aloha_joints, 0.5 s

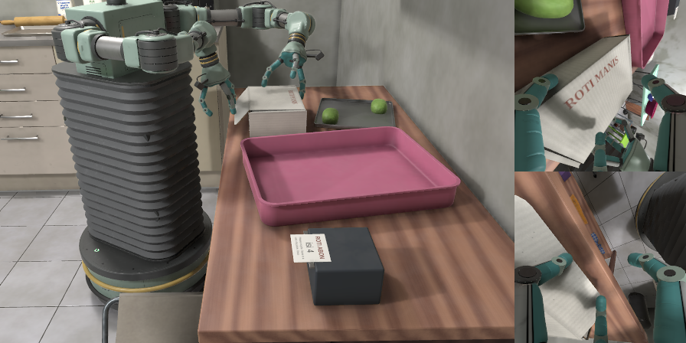R joints 92 11 -93 120 -136 102 107, 397 50 841, 22 13 -97, -87 48 -14, 90, tips 0 -54 146, 46 26 146, -44 27 147. L joints 87 51 -86 89 -76 69 -41, 564 160 911, 12 -73 -67, 58 -50 65, 132, tips 0 74 147, 65 -37 146, -63 -37 147. Torso joints 247. Base. Camera 1203 -1128 1347, -45 76 -46, 87 50 -2
[1.527, 0.885, -1.494, 1.561, -1.318, 1.197, -0.719, 0.93, 0.000, 0.074, 0.147, 0.065, -0.037, 0.146, -0.063, -0.037, 0.147, 1.612, 0.184, -1.616, 2.097, -2.368, 1.774, 1.871, 0.63, 0.000, -0.054, 0.146, 0.046, 0.026, 0.146, -0.044, 0.027, 0.147, 0.247, 0.000, 0.000, 0.000]

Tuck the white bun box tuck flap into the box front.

[1.526, 0.886, -1.494, 1.566, -1.318, 1.194, -0.712, 0.92, 0.000, 0.074, 0.147, 0.062, -0.036, 0.147, -0.063, -0.037, 0.147, 1.607, 0.216, -1.612, 2.233, -2.390, 1.810, 1.952, 0.64, 0.000, -0.054, 0.147, 0.046, 0.027, 0.146, -0.046, 0.026, 0.147, 0.247, 0.000, 0.000, 0.000]
